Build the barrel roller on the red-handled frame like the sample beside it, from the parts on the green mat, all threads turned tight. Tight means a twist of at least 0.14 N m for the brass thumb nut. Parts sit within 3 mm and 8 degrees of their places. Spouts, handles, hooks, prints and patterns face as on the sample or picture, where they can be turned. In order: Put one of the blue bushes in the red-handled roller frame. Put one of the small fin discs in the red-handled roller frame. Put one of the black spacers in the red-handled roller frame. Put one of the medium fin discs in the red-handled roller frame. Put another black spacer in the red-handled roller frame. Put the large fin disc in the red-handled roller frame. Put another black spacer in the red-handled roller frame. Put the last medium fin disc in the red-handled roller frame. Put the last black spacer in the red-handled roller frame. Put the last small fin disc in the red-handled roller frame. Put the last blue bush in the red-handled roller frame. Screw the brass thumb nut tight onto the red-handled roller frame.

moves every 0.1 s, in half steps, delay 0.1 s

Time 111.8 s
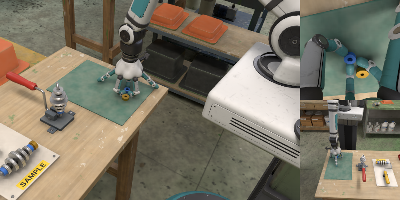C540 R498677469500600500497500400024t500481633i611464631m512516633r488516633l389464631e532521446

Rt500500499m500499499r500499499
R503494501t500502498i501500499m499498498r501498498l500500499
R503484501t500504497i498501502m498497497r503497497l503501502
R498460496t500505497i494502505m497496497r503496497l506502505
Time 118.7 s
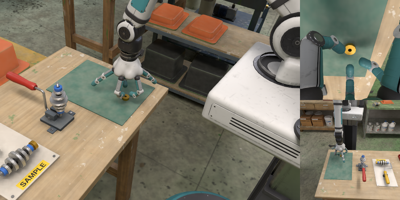C540 R497668457500600500521500402038t500473632i612464630m516522633r484522632l387463629e534512436

hold
hold
R500508500
R500518500
R502530499
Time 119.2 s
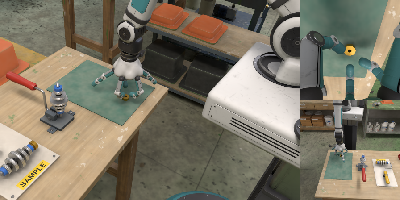C540 R497669457500600500521500402038t500473632i612464630m516522633r484522632l387463629e533513437

R504534500
R503528501
R501518502
hold
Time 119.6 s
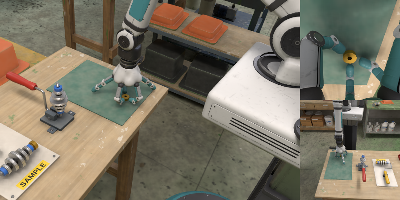C540 R497675457500600500521500402038t500473632i612464630m516522633r484522632l387463629e530518438

hold
R504498498
hold
hold
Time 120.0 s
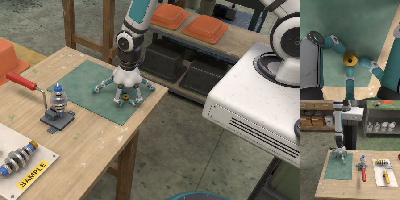C540 R497677457500600500521500402038t500473632i612464630m516522633r484522632l387463629e530519439

hold
Rt500503500m498497500r502497500
R503498501500498500500t500505500m497496500r503496500
Rm497496500
Rt500504500m497496500r503496500
R503498501500498500500t500504500m497496500r503496500
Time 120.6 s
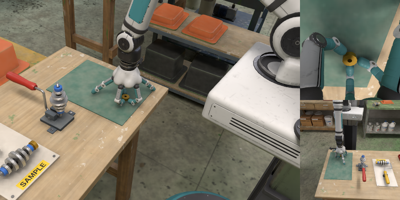C540 R497677457500600500522500402030t500477632i612464630m513519633r486519632l387463629e529519439

Rt500504500m497496500r503496500
Rt500499500m500499500r500500499
R503496501498498501500t500502498i499500501m499498498r501498498l502501502
R503486501t500505496i495502505m497496496r503496496l506502505
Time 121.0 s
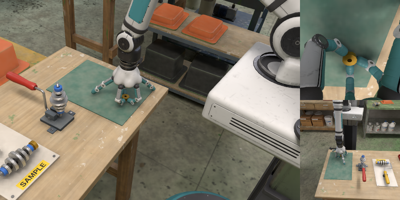C540 R497677457500600500523500403025t500479633i612464630m512516634r488516633l387463629e530519439

R503470501i494502505
R502442499500494500500t500504497i494502505m498497497r502497498l506502505
R502416499500488500500i494502505m497497498r503497498l506502505
R503398501500480500500t500504498i494502505l506502505
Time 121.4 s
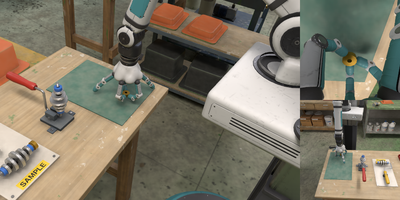C540 R497670457500600500525500403023t500480632i607466635m511515632r488516632l393465634e533514437

R503390501500474500500t500505497i494502504m497496497r503496497l506502504
R502386499500472500500i494502504m496495497r503495497l506502504
R496388495500472500500t500506497i496501503r504495497l507502504
R483398488500472500500i494502503l507502504
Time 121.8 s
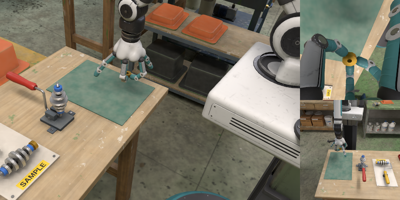C540 R497647457500600500542500409023t500480632i600468640m511515632r488516632l400468639e545499430

R468414477499472498500i496501502l507502504
R445442462499472498500i499500501m496496496l506502503
R423468447500472500500i497501501
R412490439500472500500i497501501l503501501
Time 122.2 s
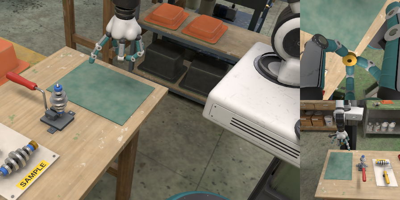C540 R490629451500600500560500420023t500480632i596469642m511515633r489516632l408470644e552492422

R411502435498474501500i503499498
R411506435498474501500
R412506437498472501500t500505497i508497495m496496497r503495497
R415508440499472503500t500504497m497497498r503496497
